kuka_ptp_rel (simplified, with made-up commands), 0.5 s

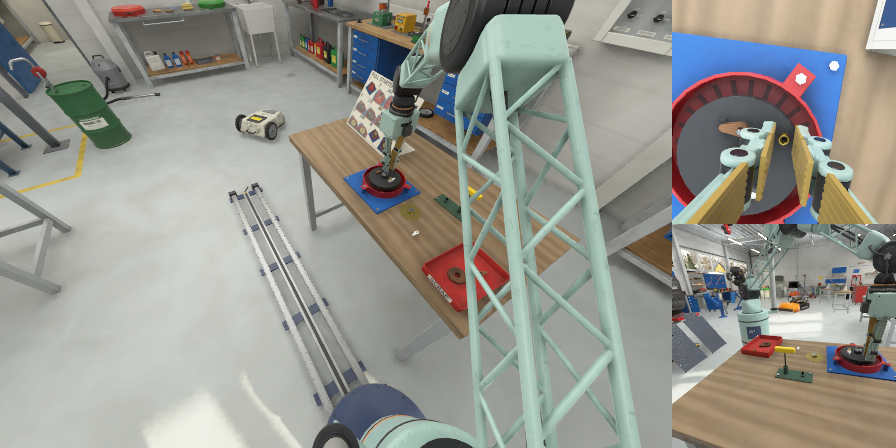R joints -32 56 67 0 57 148, 869 514 73, 0 0 -100, 90 -44 0, 21. Torso joints 153. Base. Camera 43 252 696, 52 34 -78, 55 -83 0

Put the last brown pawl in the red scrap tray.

PTP_REL {A1 0.00, A2 -0.73, A3 -0.38, A4 0.00, A5 1.11, A6 0.00}
